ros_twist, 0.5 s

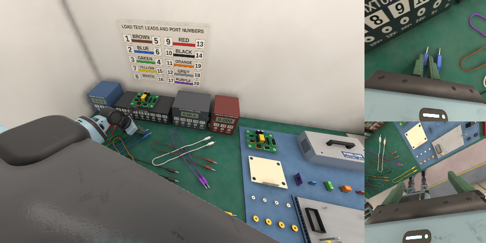R 376 -212 493, 0 0 -100, 0 -100 0, 110. L 447 456 15, 46 -22 -86, -45 -89 -1, 11. Base. Head 28 47. Camera 115 35 616, 60 32 -73, 46 -89 0

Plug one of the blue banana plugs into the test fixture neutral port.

right_twist: {linear: {x: 0.000, y: 0.000, z: 0.000}, angular: {x: 0.00, y: 0.00, z: 0.00}}
right_gripper: {position: 0.110}
left_twist: {linear: {x: -0.002, y: 0.024, z: 0.096}, angular: {x: -0.01, y: -0.01, z: 0.19}}
left_gripper: {position: 0.000}
cmd_vel: {linear: {x: 0.000, y: 0.000}, angular: {z: 0.000}}
head: {pan: 0.00, tilt: 0.00}
